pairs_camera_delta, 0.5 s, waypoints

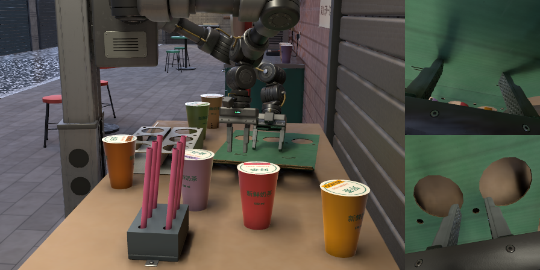R 103 40 1458, -5 100 2, -97 -5 25, 35. L 224 41 1710, -16 89 -43, 97 6 -25, 80. Base. Camera 469, 0 -97 -24

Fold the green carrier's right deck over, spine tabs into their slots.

R: position x=+14 y=-18 z=-63 rotation rx=+6.4 ry=+0.7 rz=-0.8 | L: position x=-1 y=+8 z=+3 rotation rx=+0.6 ry=+0.1 rz=-0.3 grip=+1 | base forward=+0 left=+0 turn_left=+0.0
